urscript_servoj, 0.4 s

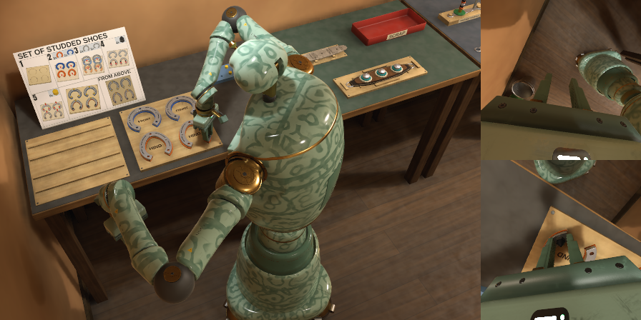R joints 112 32 -122 128 -117 74 -103, 354 -128 38, 0 0 -100, 5 100 0, 24. L joints 119 90 -109 128 127 -111 52, 343 400 125, 0 0 -100, -38 -93 1, 35. Torso joints 313. Base. Camera -225 915 1303, 25 -59 -77, -92 -38 -1
servoj([1.9525, 0.5590, -2.1332, 2.2425, -2.0497, 1.3000, -1.7972]) # right
rq_move(200) # right
servoj([2.0683, 1.5788, -1.8993, 2.2368, 2.2235, -1.9444, 0.9018]) # left
rq_move(175) # left
set_torso([0.313])
set_base([0.000, 0.000, 0.0000])

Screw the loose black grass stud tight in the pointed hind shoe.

servoj([2.0222, 0.5134, -2.2047, 2.2431, -1.9940, 1.2149, -2.3842]) # right
set_base([0.000, 0.000, 0.0005])
